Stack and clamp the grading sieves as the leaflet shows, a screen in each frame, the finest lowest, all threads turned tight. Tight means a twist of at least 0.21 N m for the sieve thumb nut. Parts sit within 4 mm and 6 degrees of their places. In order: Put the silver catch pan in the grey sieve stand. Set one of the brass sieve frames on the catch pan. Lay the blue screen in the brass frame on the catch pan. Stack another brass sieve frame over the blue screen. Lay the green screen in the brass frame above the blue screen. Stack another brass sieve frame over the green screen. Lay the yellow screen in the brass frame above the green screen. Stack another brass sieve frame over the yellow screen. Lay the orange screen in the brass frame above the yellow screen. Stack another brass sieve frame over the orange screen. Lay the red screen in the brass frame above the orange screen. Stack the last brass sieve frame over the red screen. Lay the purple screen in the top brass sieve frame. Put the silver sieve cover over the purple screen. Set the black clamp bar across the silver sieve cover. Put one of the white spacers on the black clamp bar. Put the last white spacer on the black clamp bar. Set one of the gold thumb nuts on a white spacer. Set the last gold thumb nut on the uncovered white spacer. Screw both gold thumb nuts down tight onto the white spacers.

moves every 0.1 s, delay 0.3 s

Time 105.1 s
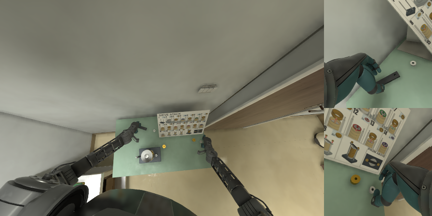C569 R594759269501600505526495596019t517523607i517571608m507543574r490540566e596641188 L448748295500600499475499403037t515479624i524427625m507427626r490460566e395641221 E514569

hold
L499502501
hold
hold
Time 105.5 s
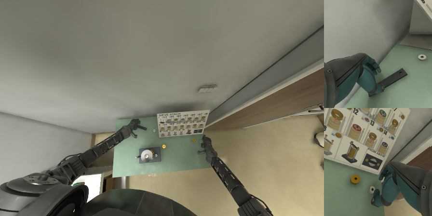C569 R594759269501600505526495596019t517523607i517571608m507543574r490540566e596641188 L444755301500600499471499404037t515479624i524427625m507427626r490460566e399642228 E514569

L500508500
L500517500
L501522500
L501522500t500495501i499506500m500507500
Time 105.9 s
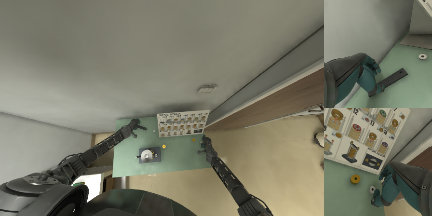C569 R594759269501600505526495596019t517523607i517571608m507543574r490540566e596640188 L444756301500600499471499404037t515479624i524427625m507427626r490460566e400643228 E514569

L500521499t500489501i499512500m500513500
L500518499t500488500i500513500m500513500
L500510500t500497499i500502499m500502499
Lt501493497i499501498m499501497r500500498
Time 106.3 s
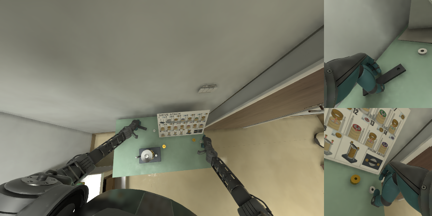C569 R594759268501600505526495596019t517523607i517571608m507543574r490540566e596641188 L445765301500600499471499404028t515475625i524432626m507433626r490460566e409647229 E514569

Lt501490497m499501498r500500497
L499503498500500500500t501488497i499506499m499507498
Lt501488498i500507499r500500497
Lt501487498i500508499m500508498r500500497
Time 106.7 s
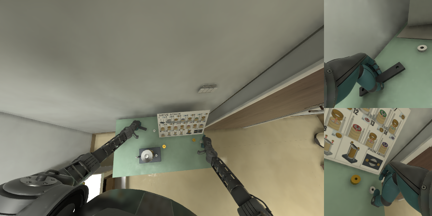C569 R594760268501600505526495596019t517523607i517571608m507543574r490540566e596641188 L445767301500600499471499404023t515473624i523435625m506435625r490460564e412647230 E514569

L500503499t501485497
Lt501484496i499507498r500499498
L499502499t501482495i499507498m500507497r500499498
L499494499
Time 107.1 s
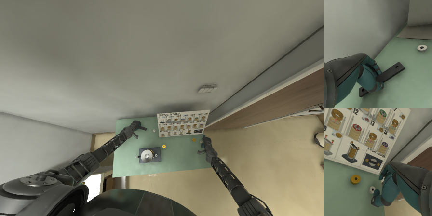C569 R594760269501600505526495596019t517523607i517571608m507543574r490540566e596641188 L445767301500600499471499404022t515473624i524437625m506437625r490460561e412647230 E514569

L500485498t501480495i499508498m499509497r500499498
L504474493501498500500t502479494i499509497r500499498
L508468485500497500500e471490479
L514463476500495500500i498510497m500511496r500499498e472489472
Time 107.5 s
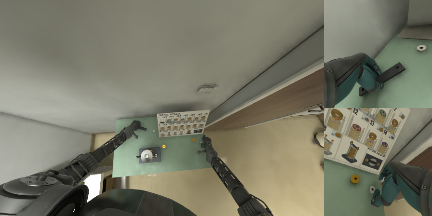C569 R595759268501600505526495596019t517523607i517571608m507543574r490540566e596640188 L445765301500600499471499404021t514472624i524437625m506436625r490459559e408646229 E514569

L516458472500494500500
L518457469500493500500
L517457468500493500500
L518457468500493500500
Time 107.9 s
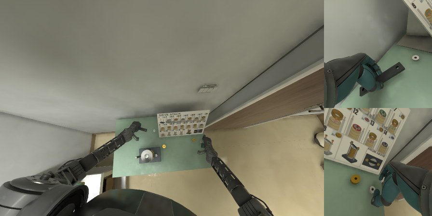C569 R594759269501600505526495596019t517523607i517571608m507543574r490540566e596640188 L449750292499600499477499403021t514472624i523436625m506436626r490457556e397642218 E514569

L518457468500492499500
L519458468500492499500e498490468
L519459468500493500500e501490469
L519459468500493501500e504490469
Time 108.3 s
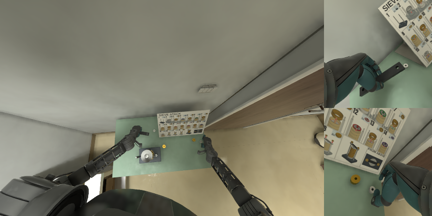C569 R594759268501600505526495596019t517523607i517571608m507543574r490540566e596640188 L455734281499600499486499401021t514472624i523436625m507436626r490457556e394639207 E514569

L518459467500493500500e507490468
L518458467500493500500e508489468
L518459466500493500500e509489468
L518460465500494500500
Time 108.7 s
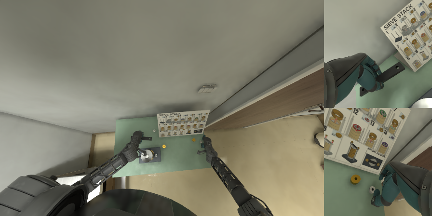C569 R594759268501600505526495596019t517523607i517571608m507543574r490540566e596640188 L464715266500600499498499400021t514472624i523436625m507436626r490457556e395634190 E514569

L517462463500495500500
L516469461500496500500
L515477461500497500500
L511487467
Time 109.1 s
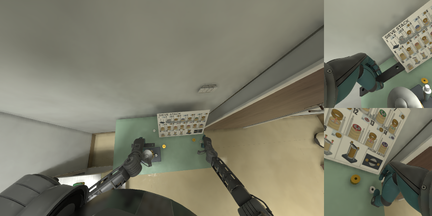C569 R594759268501600505526495596019t517523607i517571608m507543574r490540566e596640188 L470700254500600499506499400021t514472624i523436625m507436626r490457556e398630180 E514569

L507494476500499500500
L503498488e499496497
L502500496
hold
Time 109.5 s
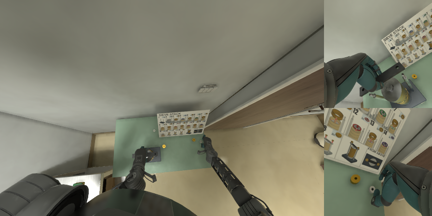C569 R594759268501600505526495596019t517523607i517571608m507543574r490540566e596640188 L475692240500600499510499400021t514472624i523436625m507436626r490457556e401623169 E514569

hold
L500506501
L500511502
L499512502500500501500
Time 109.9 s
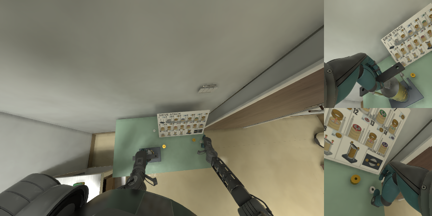C569 R594759268501600505526495596019t517523607i517571608m507543574r490540566e596640188 L476692238500600499510499401021t514472624i523436625m507436626r490457556e401622168 E514569

L499509501t501480494m499511495
L500508500
L500507500
L500506500
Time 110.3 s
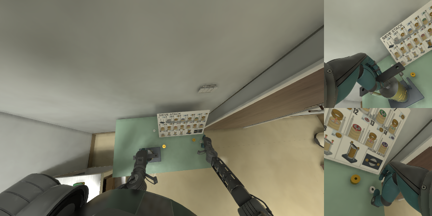C569 R594759268501600505526495596019t517523607i517571608m507543574r490540566e596640188 L476696238499600499510499401021t514472624i523436625m507436626r490457556e402623169 E514569

L500506500
L500504500
hold
hold
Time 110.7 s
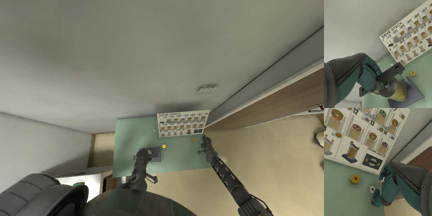C569 R594759268501600505526495596019t517523607i517571608m507543574r490540566e596640188 L476699238499600499510499401021t514472624i523436625m506437625r490457556e402624170 E514569

L500505500
L500511500
L500514500
L500513500t500485496i499508498m500508497
L500508500t500495499i500503499m500503499
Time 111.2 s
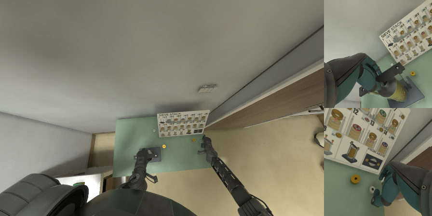C569 R594759268501600505526495596019t517523607i517571608m507543574r490540566e596640188 L476700238499600499510499401021t514472624i523436625m506437625r490457556e402624170 E514569

Lt500501500i500499500m500499500
Lt500503500i500496500m500497500
Lt500504500i500494500m500495500
Lt501506500i500493500m500492500r500502504
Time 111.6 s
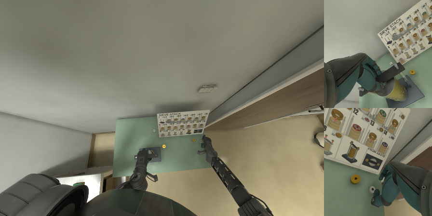C569 R594759268501600505526495596019t517523607i517571608m507543574r490540566e596640188 L476705238499600499510499401022t514473625i523437625m506436626r490457556e403626171 E514569

Lt501504500m500494500r500501505
Lt501501500r500500506
Lr500501506
hold
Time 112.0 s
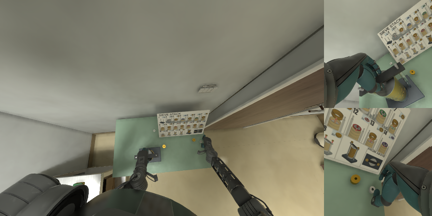C569 R594759268501600505526495596019t517523607i517571608m507543574r490540566e596640188 L476705238499600499510499401034t514478625i523430625m506430626r490458558e403626171 E514569

Lr500501503
hold
L500498500r500500501
L500490500
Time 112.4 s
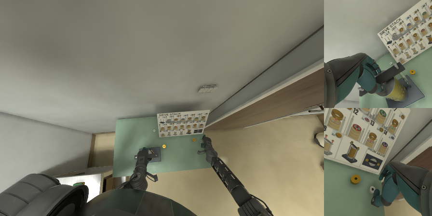C569 R594759268501600505526495596019t517523607i517571608m507543574r490540566e596640188 L476705238499600499510499401036t515478625i523428625m506428626r490460565e403626171 E514569

L500481500
L500475503
L500476509
L501482521501499500500e503507506
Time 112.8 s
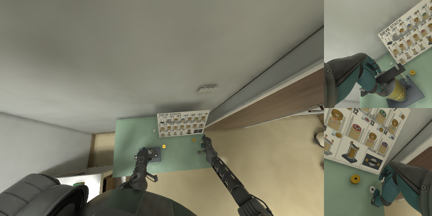C569 R594759268501600505526495596019t517523607i517571608m507543574r490540566e596640188 L476701239499600499510499401036t515478625i523428625m506428626r490460566e403625170 E514569

L502490532502497500500e508515512
L502506540502496500500
L501521542501496500500
L501533541501495500500
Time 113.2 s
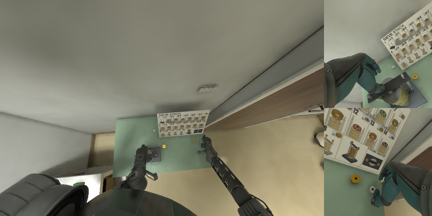C569 R594759268501600505526495596019t517523607i517571608m507543574r490540566e596640188 L476694246499600500512500401036t515478625i523428625m506428626r490460566e404627172 E514569

L501539539501495500500e515526532
L501543537501495500500e509526539
L501544537501495500500e512523538
L502545535501495500500e513519538
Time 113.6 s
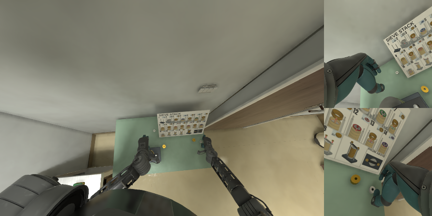C569 R594759268501600505526495596019t517523607i517571608m507543574r490540566e596641188 L477706262499600502518502402036t515478625i523428625m506428626r490460566e411637181 E514569

L503546533501496500500e512517541
L502546533500497500500e510515545
L502547531500498499500e512513544
L504548529e514510546
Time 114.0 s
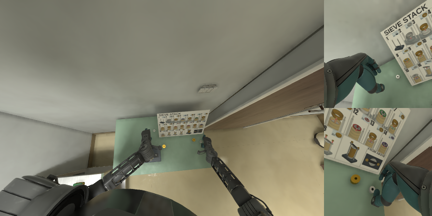C569 R595759268501600505526495596019t517523607i517571608m507543574r490540566e596640188 L478724277499600503525503403036t515478625i523428625m506428626r490460566e416645198 E514569

L505550526501500500500e519508544
L507549520501502500500e526506537
L509547511500504500500e530504529
L510537501500505500500
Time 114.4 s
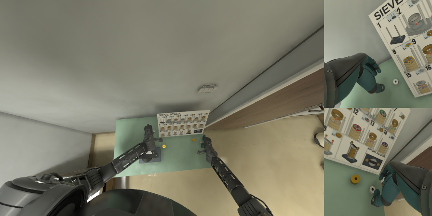C569 R594759268501600505526495596019t517523607i517571608m507543574r490540566e596640188 L479744289499600504526504404036t515478625i523428625m506428626r490460566e422650217 E514569

L509524497500504500500
L505512496500503500500
hold
hold
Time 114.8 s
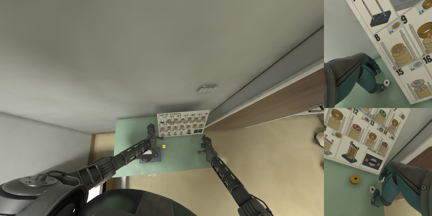C569 R594759269501600505526495596019t517523607i517571608m507543574r490540566e596640188 L483759292499600505521505402036t515478625i523428625m506428626r490460566e433651226 E514569

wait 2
Lt500504500i500495501m500504498
Lt500514501i498484502m499517487
Lt500525500i495475500m499527469
Lt500528499i493476499m500524459
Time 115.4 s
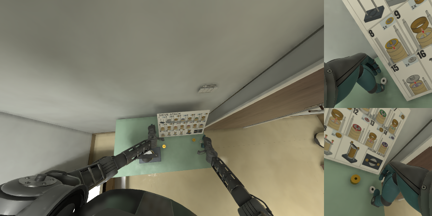C569 R594759268501600505526495596019t517523607i517571608m507543574r490540566e596640188 L483760291499600505519505402036t515478625i523428625m506428625r490460566e433651226 E514569

Lt500522497i494481496m501511467
Lm501502480
Lm500500491
Lm500500495
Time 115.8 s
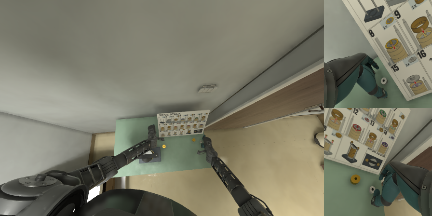C569 R594759268501600505526495596019t517523607i517571608m507543574r490540566e596640188 L483760291499600505519505402061t515505625i518401626m506456589r490460566e433651226 E514569

hold
hold
L500501500t500487502i499512502
L500502500t500483500i499519497
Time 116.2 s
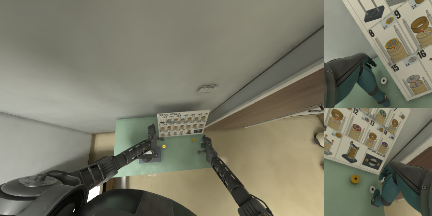C569 R594759268501600505526495596019t517523607i517571608m507543574r490540566e596640188 L483760291499600505519505402073t515513623i516394623m506456575r490460566e433651226 E514569

Lt500484498
L501501500t500489492i500514486
L500501500t501488485i501512486
L500502500t501490486i502510489
Lt502489490i502509495
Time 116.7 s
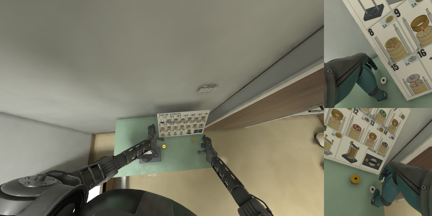C569 R594759268501600505526495596019t517523607i517571608m507543574r490540566e596640188 L483760291499600505519505402046t515495623i515413621m506456574r490460566e434651226 E514569

L500502500t500499498i500498500
L500502500t500495498i500504499m500500498r500500498
L500502500t500499499i500502499m500501500r500501500
Lt500496498i501506498m500500499r500500499
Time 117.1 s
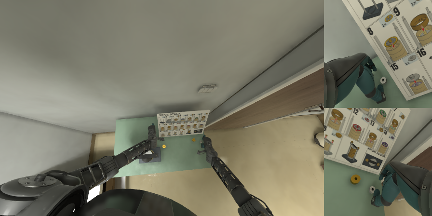C569 R594759268501600505526495596019t517523607i517571608m507543574r490540566e596640188 L483761291499600505519505402026t517482608i517427608m506456574r490460566e434651227 E514569

L500502500t500496498i501505498m500500497r500500497
Lt500497500i500501501m500500501r500500501
L500502500t500499500i500501501m500500501r500500501
Lt501499500i500498501r500500503
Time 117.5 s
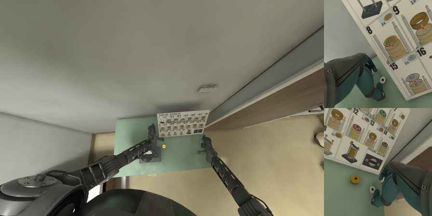C569 R594759268501600505526495596019t517523607i517571608m507543574r490540566e596640188 L483762291499600505519505402022t516480607i517429607m506457574r490460565e435651227 E514569

L500502499i500499500m500500501
hold
L500503500
L500509501t500500501
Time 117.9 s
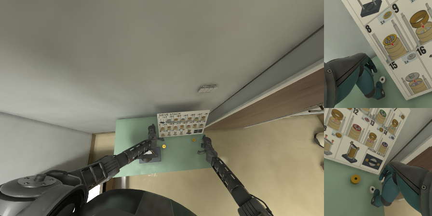C569 R594759268501600505526495596019t517523607i517571608m507543574r490540566e596640188 L483762291499600505519505402019t517477606i517431608m506457574r490460566e436651227 E514569

L500517502t500496501i500505500
L502521501
L501519500t500496500
L500512499t500497500i500505500
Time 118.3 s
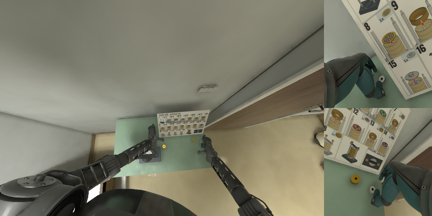C569 R594759268501600505526495596019t517523607i517571608m507543574r490540566e596640188 L483764291499600505519505402018t517476606i517430608m506457574r490460566e437651229 E514569

Li500505500
Lt501498500i501505500
Li500501500
Lt501500500i500502499m500500499r500500499
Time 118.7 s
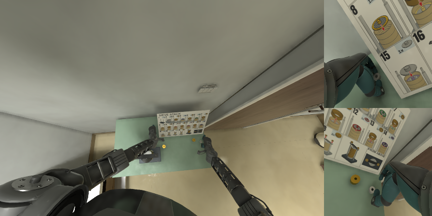C569 R594759269501600505526495596019t517523607i517571608m507543574r490540566e596640188 L484771292499600505519505402011t517472606i518436608m506457574r490460566e448649236 E514569

Lt500497499i500504498m500500497r500500497
L499499500i501504498
L499491500t500496499i501505498m500500497r500500497
L499480500m500500497r500500497e468506484
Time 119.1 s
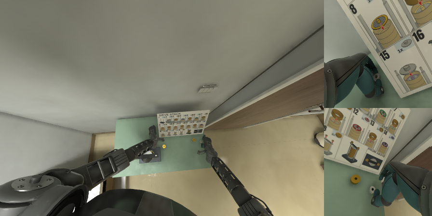C569 R594759268501600505526495596019t517523607i517571608m507543574r490540566e596640188 L484771292499600505519505402009t517471606i518437608m506457574r490460566e448649236 E514569

L498467499t500499499i500504499m500500497
L498458499t500500499i500503499m500500497r500500497
L497451498501501500500r500499498
L497447496501502500500t500499499i501504499m500499498
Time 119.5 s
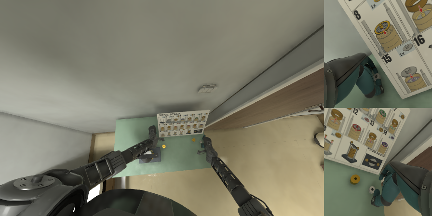C569 R594759268501600505526495596019t517523607i517571608m507543574r490540566e596640188 L483766291499600505519505402008t517470606i518438608m506457570r490460562e437651230 E514569

L494445493500503500500t500498499r500499499e459494480
L492445489500504500500t500497499r500499499e459492483
L489447485500506500500i501505498m500500499e458489484
L486449480500508500500t500497498m500500498r500499498e458486484
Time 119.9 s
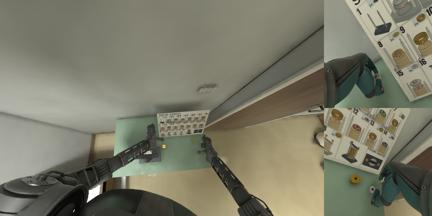C569 R594759268501600505526495596019t517523607i517571608m507543574r490540566e596640188 L482746290499600505518505402009t517471606i518438608m506456567r490459560e420650219 E514569

L482454475500509500500m500500497e455481485
L478458470500511500500r500499498e452476486
L476463465501513500500m500499498e450471488
L474467463501514501500e449466491
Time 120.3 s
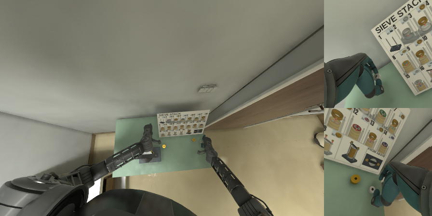C569 R594759269501600505526495596019t517523607i517571608m507543574r490540566e596640188 L478725283500600505509505401008t518470607i518438608m506456565r490458558e403644213 E514569

L474470461500514500500e451462495
L475470460500514500500e453458499
L479470458500514500500
L485470457500514500500
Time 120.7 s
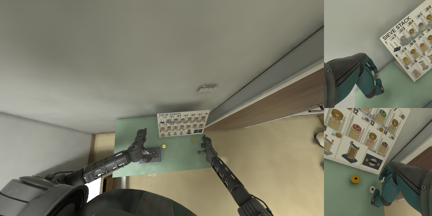C569 R594759268501600505526495596019t517523607i517571608m507543574r490540566e596640188 L468710269500600505491505401009t518470607i518438608m506455563r490457557e382631209 E514569

L491477455500513500500
L495485453500512500500
L498493459499509500500r500500499
L500497471499506500500t499499499i500504498m500501501r499500500
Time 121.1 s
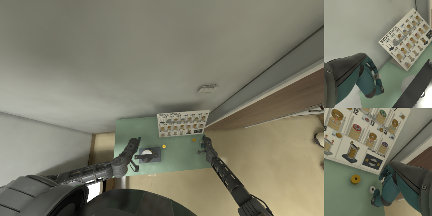C569 R594759268501600505526495596019t517523607i517571608m507543574r490540566e596640188 L460698252502600505472505404009t518470606i518438608m506455563r490457556e368614209 E514569

L501500484500503500500t499500499i500503499m500501502r500501502
Lm500501503r500501503
Lm500500503
Lt500499499m500500503r500501502
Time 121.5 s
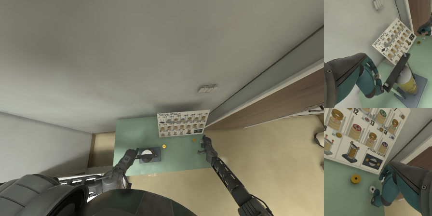C569 R594759269501600505526495596019t517523607i517571608m507543574r490540566e596640188 L459695237502600504461505408009t517470607i518438608m506455563r489457556e365609206 E514569

hold
R501506500 L501506498499500501500
R502513501 L501513496499500503500
R502518500 L501516497499500503500
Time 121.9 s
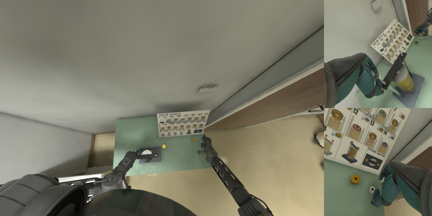C569 R594759268501600505526495596019t517523607i517571608m507543574r490540566e596640188 L459695236502600505461505408009t517471606i518438608m506456567r490459559e365609206 E514569

R502519500e474512511 L500513500499500502500
R501519499t501505500i501495500e477510516 L499509503
R499518500e482506521 L499506503
R499514500i500495500e488503520 L499505504
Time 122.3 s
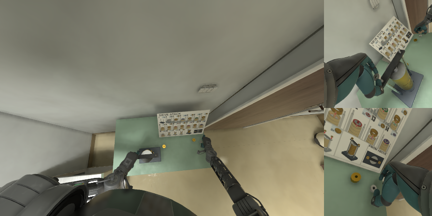C569 R595764269501600505526495596019t517523607i517571608m507543574r490540566e588644191 L460700235499600503461503408009t517471606i518438608m506456568r490459560e368613204 E514569

Rt500502500i500495500 L500504503
Ri500495500 L500503502
Rt500501500i501495500 L500503500
Rt500503500i501495500 L500504500
